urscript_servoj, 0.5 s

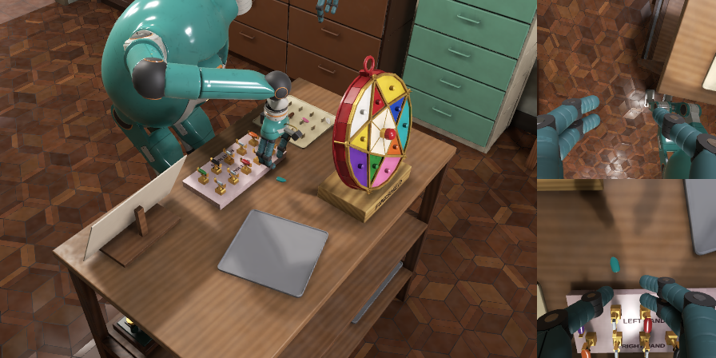R joints 136 77 -106 103 -71 77 -34, 519 -245 93, 0 0 -100, -13 -99 0, 29, tips 0 -23 145, 12 23 146, -12 23 146. L joints 111 115 -57 121 -62 102 -50, 362 379 211, 0 -1 -100, 2 -100 1, 60, tips 0 39 145, 12 -38 146, -12 -38 146. Torso joints 366. Base. Camera 1063 -1255 1090, -35 64 -68, 87 50 2
servoj([2.3741, 1.3427, -1.8509, 1.8040, -1.2360, 1.3359, -0.5899]) # right
rq_move(196) # right
set_thumb([0.000, -0.023, 0.145]) # right
set_index([0.012, 0.023, 0.146]) # right
set_middle([-0.012, 0.023, 0.146]) # right
servoj([1.9299, 2.0009, -0.9975, 2.1176, -1.0788, 1.7838, -0.8716]) # left
rq_move(134) # left
set_thumb([0.000, 0.039, 0.145]) # left
set_index([0.012, -0.038, 0.146]) # left
set_middle([-0.012, -0.038, 0.146]) # left
set_torso([0.366])
set_base([0.000, 0.000, 0.0000])

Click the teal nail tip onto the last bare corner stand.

servoj([2.3570, 1.2764, -1.8383, 1.7460, -1.2263, 1.3233, -0.7622]) # right
set_thumb([0.000, -0.024, 0.145]) # right
servoj([1.9307, 2.0014, -0.9969, 2.1171, -1.0780, 1.7844, -0.8719]) # left
set_middle([-0.012, -0.039, 0.146]) # left
